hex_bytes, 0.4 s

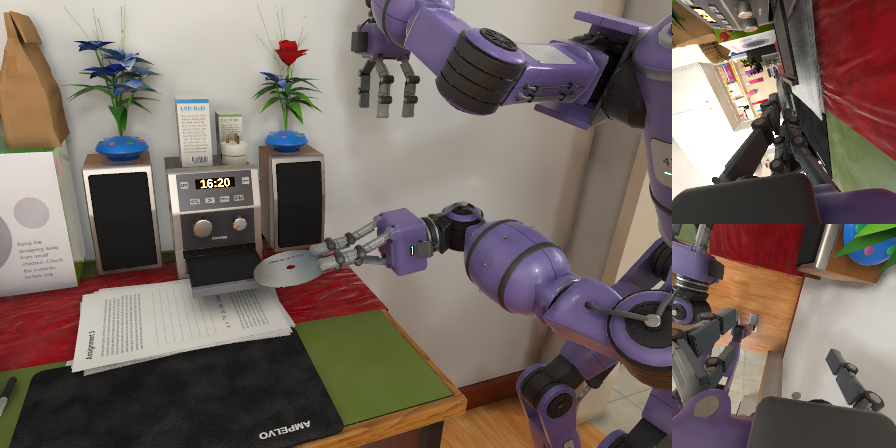R 91 132 958, 0 100 0, -37 0 93, 128. L -5 333 684, -95 15 -27, 15 99 3, 0. Camera 423, 1 37 93, 100 -3 0

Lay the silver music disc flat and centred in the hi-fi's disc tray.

8008008008008008000009DD6E1B596FF8CB81CFFF
